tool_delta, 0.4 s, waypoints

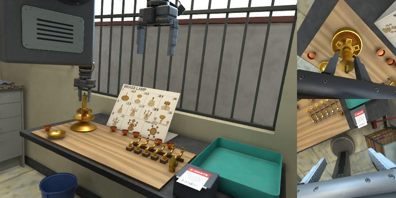R 16 -30 654, 0 100 0, 74 0 -67, 110. L -349 252 1202, 0 100 0, 100 0 -7, 40. Camera 437, 1 18 98, 100 -8 0

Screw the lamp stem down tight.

R500500500500500500500 L500500500500500500463
